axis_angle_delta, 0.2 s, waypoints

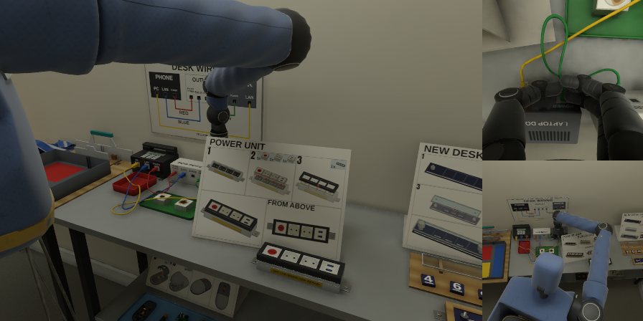R 734 217 41, 1 0 -100, -40 92 0, 0, tips 0 -12 160, 15 5 160, -15 14 161. Base. Camera 109 -699 593, 57 73 -38, 79 -62 0

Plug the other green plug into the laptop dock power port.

position: 0.6 0.2 0.0; rotation: 0.41 -0.90 -0.13 2.3; gripper: 0.1; thumb: 0.0 1.4 -1.0; index: 0.0 -1.0 -0.7; middle: 0.0 -1.2 -0.7
base: 0.0 0.0 0.0
